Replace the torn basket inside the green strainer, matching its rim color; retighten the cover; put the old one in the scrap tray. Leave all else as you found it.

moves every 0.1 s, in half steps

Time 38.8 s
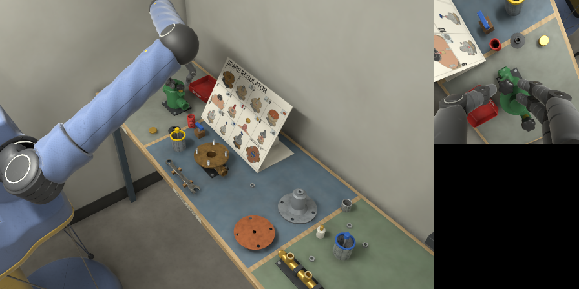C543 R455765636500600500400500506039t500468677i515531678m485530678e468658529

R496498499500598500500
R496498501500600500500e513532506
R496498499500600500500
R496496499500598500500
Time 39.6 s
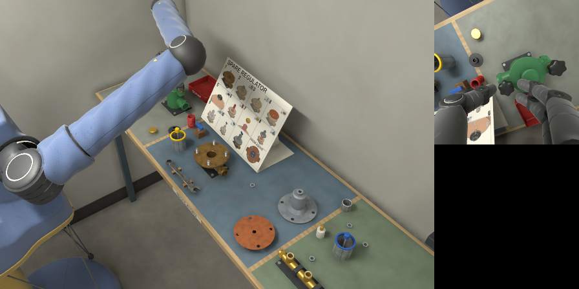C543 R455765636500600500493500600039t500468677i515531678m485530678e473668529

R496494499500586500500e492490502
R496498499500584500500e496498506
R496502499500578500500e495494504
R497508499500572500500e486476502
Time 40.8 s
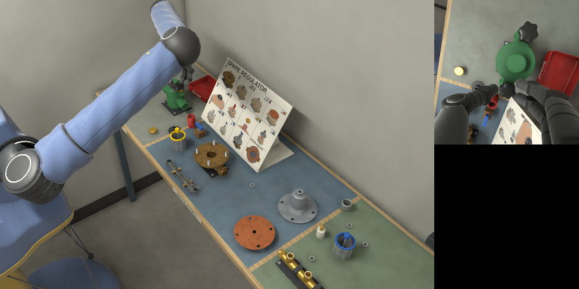C543 R455768636499600500565500576032t500473677i515527678m485527678e469660529

R497504499t500505500i500495500m500496500e491492505
Rt500505500i500495500m500496500e495496504
R498498501500498500500t500502500i500495500m500501500
R498496501502484499500t500507497i500494498m500495498
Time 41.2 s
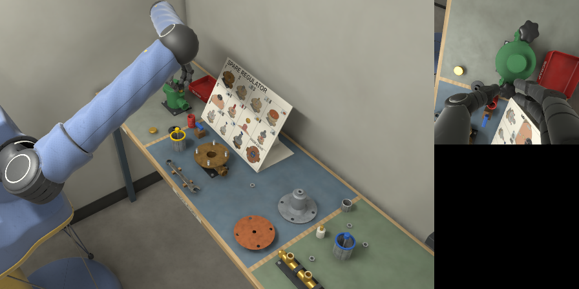C543 R455769636499600500563500577027t500475677i515523679m485526678e468658529

R496496499502466499500t500524490i500482493m500483494
R497496499500438500500t500537481i500472488m500472489e485484505
R498496501499416498500t500530485i500477490m500476491
R498494501499410498500t500531485i500478491m500475491
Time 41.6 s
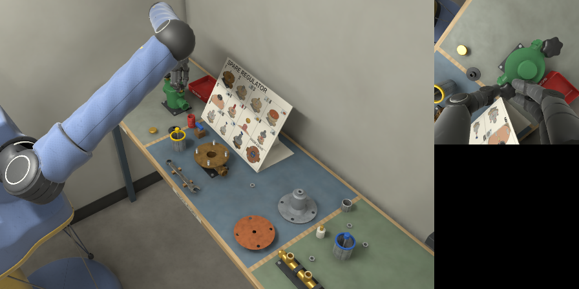C543 R455769636500600500519500598021t500478676i515519677m485524677e466655529

R498494501500412500500t500535481i500476489m500473489
R499494503500412500500t500538479i500473488m500469487
R499494503500406500500t500540477i500472487m500468486
R497494503500398500500
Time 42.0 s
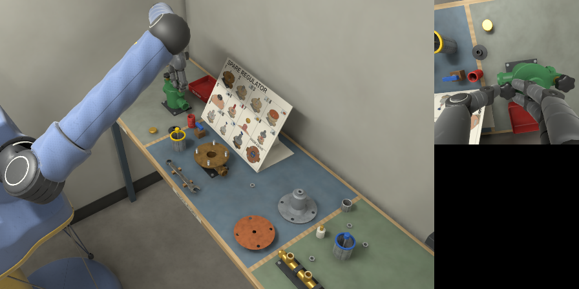C543 R455769635500600500452500588021t500478676i515519677m485523677e462650529

R497494503500396500500e471468507
R497494503500396500500
R495494504500396500500e467468508
R495494504502396499500
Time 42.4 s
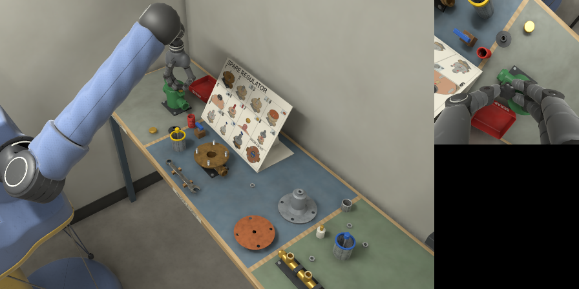C543 R456769636500600500404500528021t500478676i515519677m485523677e456642530

R493494504502396499500e461468510
R493494504500396500500e458468513
R491494505500396500500e459472515
R490494503500396500500e458472513
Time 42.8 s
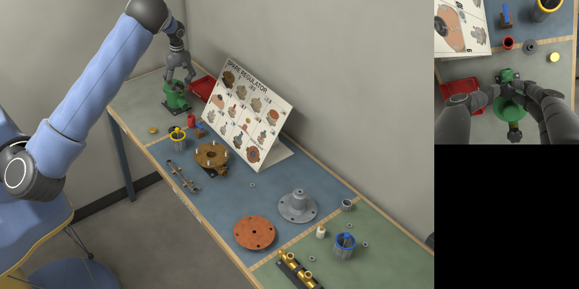C543 R456769636500600500412500453021t500478676i515519677m485523677e447635532

R490492503500396500500e456474514
R490492501500398500500e457476516
R490492501500400500500e461480515
R489492499500404500500e474488510
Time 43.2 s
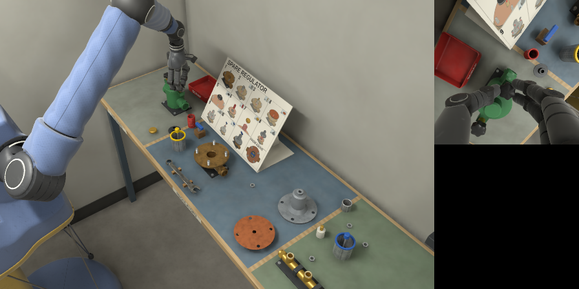C543 R456769637500600500468500405021t500478676i515519677m485523677e438628534

R489492499501406502500e492498507
R489492497501406502500e499504504
R489492497500406500500e501506504
R491492497500406500500e502506506
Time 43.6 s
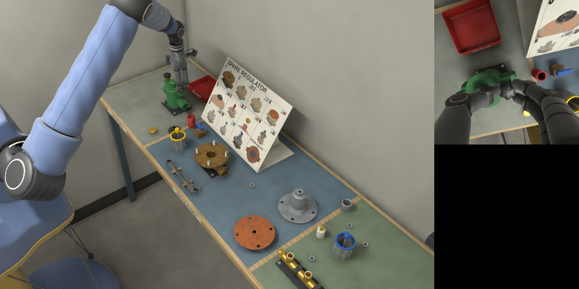C543 R455769637500600500537500407020t500478676i515519677m485523677e436628534

R490492495500404500500e504506505
R490492495500404500500e504506505
R492492494500406500500e504506505
R492492494500406500500e504506505
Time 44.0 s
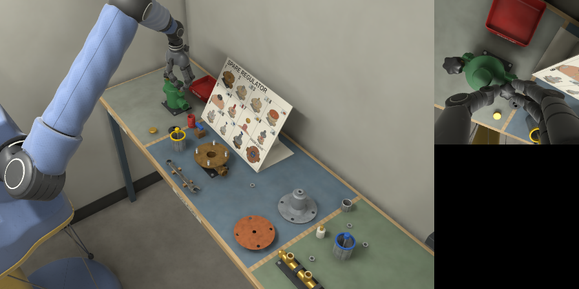C543 R455769637500600501589500454020t500478676i515519677m485523677e436627534

R494492494498406501500e504508505
R496492493498406501500e504508505
R496492495500418500500e503506503
R496492495500454500500e503506503
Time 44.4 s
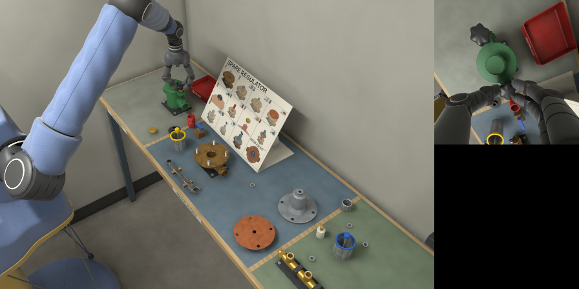C543 R454769637500600500599500516020t500478676i515519677m485523677e436627534

Re504508505
hold
hold
Rt500527487i500481492m500478492
R499490496t500507498i500495499m500495499e513512502
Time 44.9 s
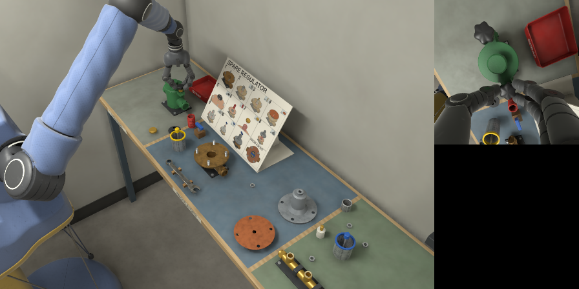C543 R454769637500600500598500518021t500478676i515520677m485524677e436627534

R499488496t500499500i500501500m500501500
R499486496500504500500t500498500i500502500m500502500
R499482496500522500500t500497499i500503499m500503499
R497480499500548500500t500495499i500506499m500505499
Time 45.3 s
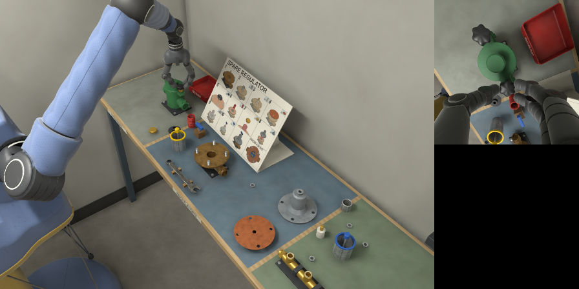C543 R455766636500600500600500507028t500475676i515524678m485526677e438628533

R496488501500576500500t500493500i500507499m500505500
R496494501500596500500i500506501m500503501
R498498501498606501500t500497501
R499496503500608500500
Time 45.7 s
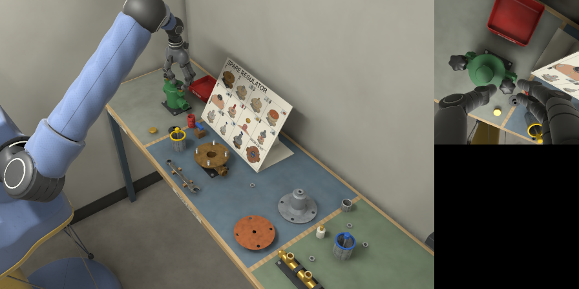C543 R455765636500600500579500439039t500469676i515530678m485530678e447633531

R498498501500608500500
R496498499500606500500
R496498499500606500500e531538505
R498498501497604499500
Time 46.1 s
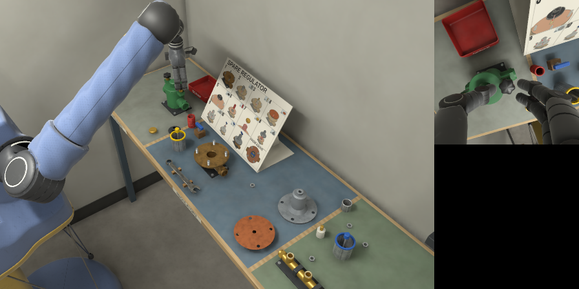C543 R455765636500600501511501401040t500468677i515530678m485530678e456641529

R498496501497602499500
R496498501500602500500
R497498499500602500500e528540504
R499500498500602500500
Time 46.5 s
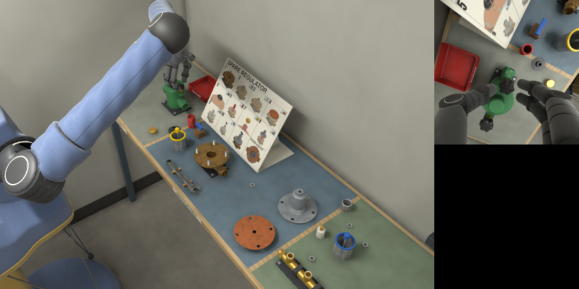C543 R455765636500600500438500421039t500468677i515530678m485530678e462649529

R496498501499602498500
R496498501499600498500e519536508
R496498499500598500500
R497498499500598500500e516532505
